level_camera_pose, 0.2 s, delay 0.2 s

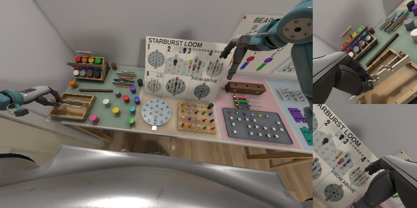R 269 272 328, 0 100 0, 11 0 99, 96, tips 15 -12 123, 21 106 124, 4 106 125. L -486 443 262, 1 100 5, -12 5 -99, 1, tips 15 -38 125, 21 -53 126, 5 -55 125. Base. Camera 533, 0 87 50, 100 0 0
R567568332500600500511500599096t500500500i500500500m500500500 L379611316501600505488505401001t500500500i500500500m500500500 B500500500

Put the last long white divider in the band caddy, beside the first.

L379613315501600505489505401000t501498499i500502499m500501500
